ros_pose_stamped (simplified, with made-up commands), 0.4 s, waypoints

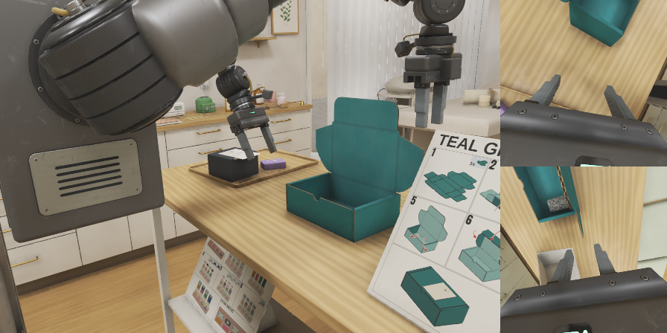R 665 -200 1130, 0 0 -100, 100 0 0, 39. L 561 226 1008, 10 -45 -89, -97 -25 1, 83. Base. Camera -37 -651 1271, 52 81 -28, 83 -55 -5
right_pose: {position: {x: 0.6648, y: -0.2001, z: 1.1298}, orientation: {x: 0.707, y: 0.708, z: 0.001, w: 0.001}}
right_gripper: {position: 0.0391}
left_pose: {position: {x: 0.5611, y: 0.2258, z: 1.0078}, orientation: {x: 0.769, y: -0.593, z: 0.182, w: 0.150}}
left_gripper: {position: 0.0830}
base: {forward: 0.0000, left: 0.0000, turn_left: 0.000}

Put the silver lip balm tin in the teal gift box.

right_pose: {position: {x: 0.6650, y: -0.2002, z: 1.1300}, orientation: {x: 0.707, y: 0.708, z: 0.001, w: 0.001}}
left_pose: {position: {x: 0.5840, y: 0.3688, z: 1.0071}, orientation: {x: 0.812, y: -0.543, z: 0.174, w: 0.124}}
base: {forward: -0.0002, left: 0.0000, turn_left: 0.000}
